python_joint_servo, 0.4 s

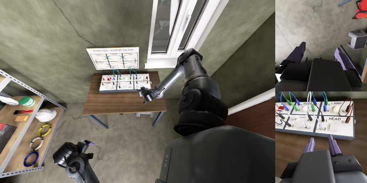R joints 20 84 -85 115 28 -64 108, 343 -544 923, 52 -57 -64, -75 -67 -1, 43. L joints 18 -5 -25 90 11 -108 15, 492 63 951, 0 0 -100, 0 -100 0, 94. Torso joints 548. Base. Head -69 57. Camera 185 -65 1668, 20 -50 -84, -93 -36 0
right.servo_j([0.357, 1.462, -1.491, 2.005, 0.488, -1.113, 1.889])
right.gripper.move(0.043)
left.servo_j([0.309, -0.084, -0.437, 1.566, 0.184, -1.886, 0.266])
left.gripper.move(0.094)
torso.move(0.548)
base.move(0.000, 0.000, 0.000)
head.move(-1.200, 0.998)

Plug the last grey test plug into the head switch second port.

right.servo_j([0.346, 1.532, -1.482, 2.188, 0.457, -1.220, 1.880])
right.gripper.move(0.060)
head.move(-1.199, 0.999)
